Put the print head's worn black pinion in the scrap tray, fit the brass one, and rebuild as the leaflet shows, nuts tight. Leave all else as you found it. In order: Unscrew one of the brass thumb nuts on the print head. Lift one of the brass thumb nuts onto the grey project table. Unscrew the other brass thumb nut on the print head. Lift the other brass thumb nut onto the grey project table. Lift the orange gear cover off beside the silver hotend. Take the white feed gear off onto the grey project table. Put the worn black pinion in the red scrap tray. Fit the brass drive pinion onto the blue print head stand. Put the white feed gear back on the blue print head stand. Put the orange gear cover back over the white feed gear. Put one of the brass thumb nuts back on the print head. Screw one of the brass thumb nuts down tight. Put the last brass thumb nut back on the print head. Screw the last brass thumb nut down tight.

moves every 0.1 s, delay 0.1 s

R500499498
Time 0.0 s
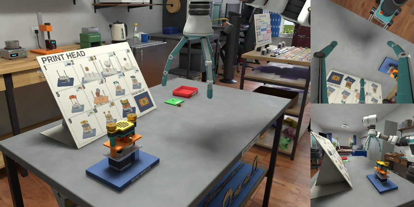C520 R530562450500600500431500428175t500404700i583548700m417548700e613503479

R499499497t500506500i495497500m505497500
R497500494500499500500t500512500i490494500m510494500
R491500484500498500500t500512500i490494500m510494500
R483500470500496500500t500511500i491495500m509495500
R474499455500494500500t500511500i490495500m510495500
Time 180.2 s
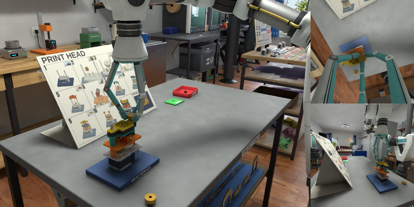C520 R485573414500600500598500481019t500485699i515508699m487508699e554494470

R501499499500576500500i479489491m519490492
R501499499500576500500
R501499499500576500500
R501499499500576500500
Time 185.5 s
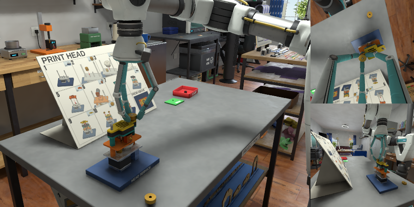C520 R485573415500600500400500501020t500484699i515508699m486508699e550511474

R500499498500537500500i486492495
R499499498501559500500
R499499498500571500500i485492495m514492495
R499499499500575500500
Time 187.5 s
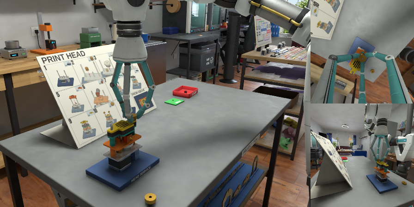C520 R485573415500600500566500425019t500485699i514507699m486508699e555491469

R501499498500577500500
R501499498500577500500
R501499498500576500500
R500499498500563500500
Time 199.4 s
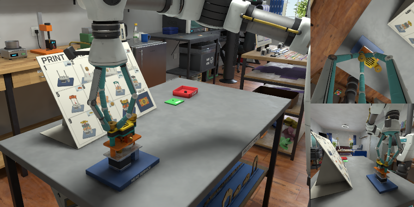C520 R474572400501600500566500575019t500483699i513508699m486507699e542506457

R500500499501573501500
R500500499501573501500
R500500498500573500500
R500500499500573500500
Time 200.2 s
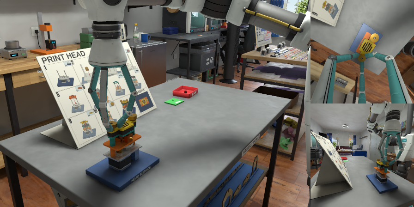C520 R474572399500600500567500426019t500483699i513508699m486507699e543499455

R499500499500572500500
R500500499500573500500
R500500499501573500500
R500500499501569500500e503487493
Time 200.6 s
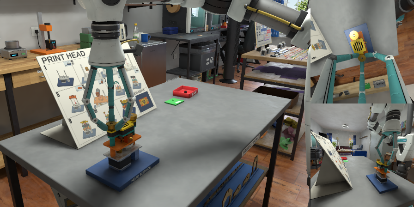C520 R474572399500600500489500401019t500483699i514507699m487507699e544495453

R500500499500549500500
hold
R501500499500509500500i483488493m516485492
hold
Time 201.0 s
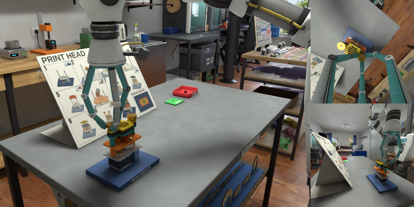C520 R474572399500600500440500420019t500483699i514507699m487507699e545492452

R501500499
hold
Rt500508498i491494497m509492497
R501500499500499500500t500499500i500499500m501500500
R501500499500485500500i501500500m499500500
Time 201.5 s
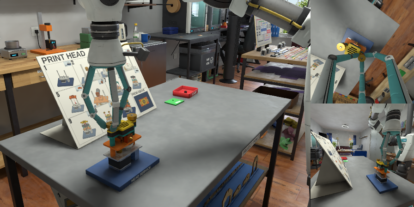C520 R474572399501600500440501420020t500482699i514507699m486507699e545492452

R501500500500462500500t500499500i501501500m499501500
R501500500500441500500t500498500i502501500m498501500
R500499500500429500500t500497500i502501500
R500499499500425500500m498501500
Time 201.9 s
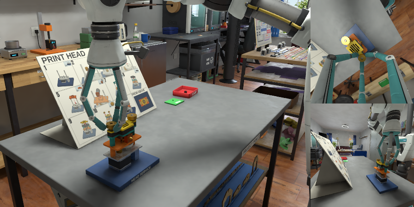C520 R474572399500600500491500400026t500479699i517509699m484508700e544495454

R500498499500424500500t500501500
R501498499500424500500t500501500i501501500m498501500
R501499499500424500500i501501500m498501500
R501499499500424500500t500499500m499502500
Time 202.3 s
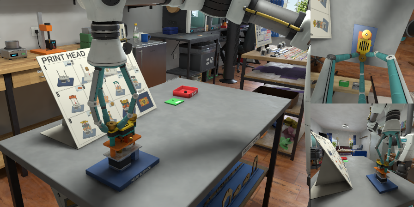C520 R474572399500600500571500430028t500479699i518510699m482509700e543500455

R500499499500424500500i501501500
R500499499500424500500m500501500
R501499499500424500500
R501499499500424500500t500499500
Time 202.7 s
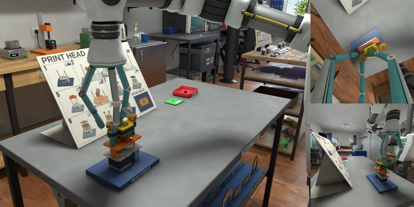C520 R474572399500600500599500511030t500478699i519511699m481511700e542504456

R501499499500424500500
R500499499500424500500
R500499499500424500500
R501499499500424500500
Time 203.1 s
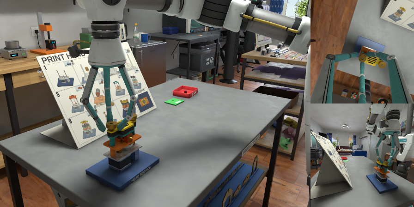C520 R474572399500600500554500584031t500477699i519511699m481511700e541507457

R501499499500424500500
R501499499500424500500
R501499499500424500500
R501499499500424500500
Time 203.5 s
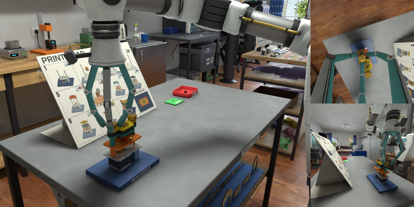C520 R474572399500600500469500595031t500477699i519511699m481511700e541509457

R500499499500424500500
R500499499500424500500
R500499499500424500500
R501499500500437500500
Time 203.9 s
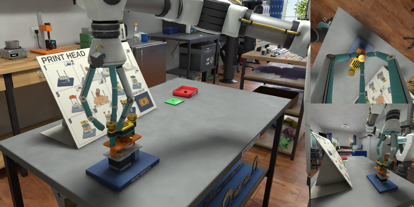C520 R474572399500600500407500537031t500477699i519511699m481511700e540512457

R501499500500461500500
R501499499500482500500
hold
hold
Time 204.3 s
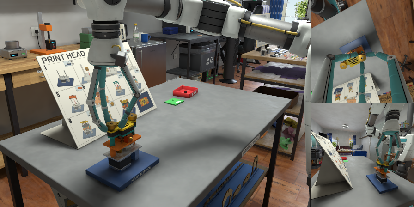C520 R474572400500600500400500502031t500477699i519511699m481511700e540512458

hold
Rt500502500i498499500m503499500
Rt500504500i496498500m505497500
hold
Rt500504500i496498500m504497500
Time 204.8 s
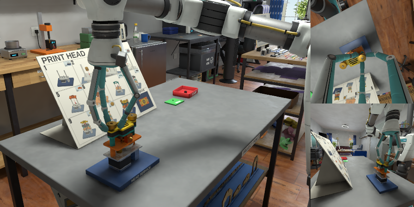C520 R474572400500600500400500502024t500481699i516509699m485509700e540512457

Rt500504500i496497500m500500499
Rt500504500i500499500
Rt500504498i493496497m509495497
R500499499t500509497i487492495m516490495
R500499499501504500500m515491495
R501499499501525500500t500510497i486492495m515491495
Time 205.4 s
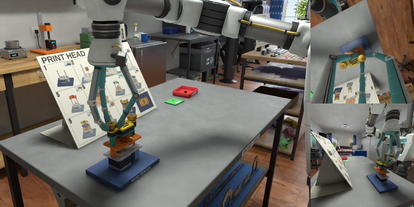C520 R474572400500600500400500503020t500483699i514508699m487508699e540512457

R501499499501549500500m514491495
R501499499500566500500e502492500
R501499499500573500500m513490495
R501499499500576501500t500511496i485492494m514489494
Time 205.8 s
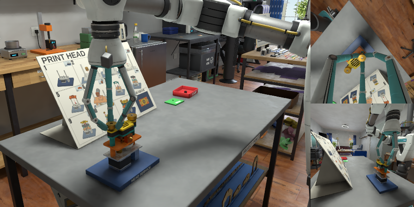C520 R474572400500600501416500554019t500483699i514508699m487509699e541510457

R501499499500577501500t500513495i483491493m516488493
R501499499500577501500t500515495i481490492m518487492
R500499499500576500500i480489492m520486492
R500499499500576500500
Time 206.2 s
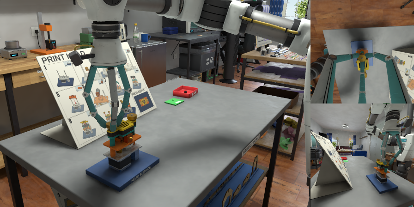C520 R474572400500600500489500599019t500483698i513508699m487508699e541508457

R500499499500576500500
R500498499500577501500t500513496i483490493m518488492
R500499499501577501500t500515495i482489492m520486491
R500499499501577500500i482488492
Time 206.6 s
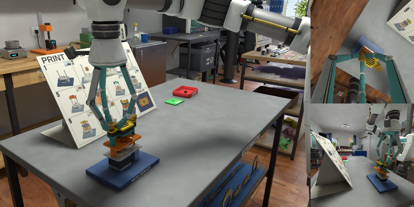C520 R474572400500600500570500571019t500483698i513508699m486508699e542505457

R500499499501576500500
R500499499500576500500
R500499499500576501500
R500498499500577501500
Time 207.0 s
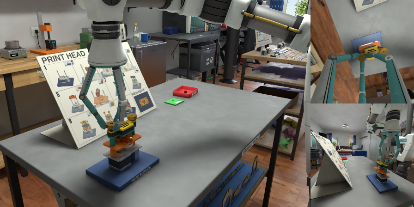C520 R474572399501600500600499491019t500483698i513508699m486508699e543502456

R500499499501577501500
R500499499501577500500
R500499500501576500500
R500499500500576500500
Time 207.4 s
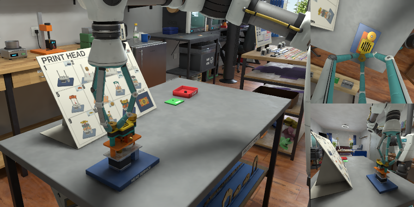C520 R474572399500600500555500417019t500483698i513508699m487508699e543498455

R500499500500576500500
R500499500500576500500e504486495
R500499500500573500500
R501499500501552500500
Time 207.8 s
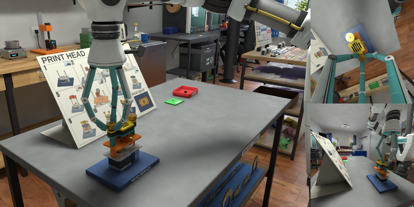C520 R474572399500600500470500404019t500483698i513508699m487508699e545494453

R501499500501528500500
hold
hold
hold
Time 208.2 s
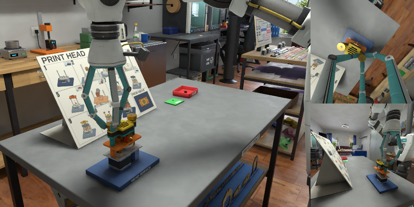C520 R474572399500600501439501420019t500483698i513508699m487508699e545492452

R501498500500500500500
Rt500508498i490494497m510492497
R501499500500499500500t500500499i499500500m500500501
R501499500500485500500t500499500i501500500m499500500
R501499499500462500500t500498500i501500500m499501500
R501499499500441500500t500498500i501500499m499501499
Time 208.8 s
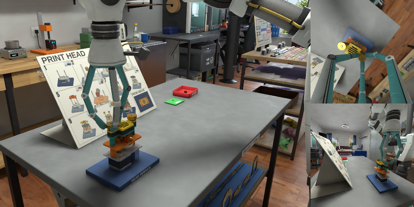C520 R474572399500600501453501412023t500482698i515510700m485509700e545493453

R501499499500429500500t500497500i502500499m498501499
R501499500500425500500
R501499499500424500500t500500501
R501499499500424499500t500501500i502501500m498501500
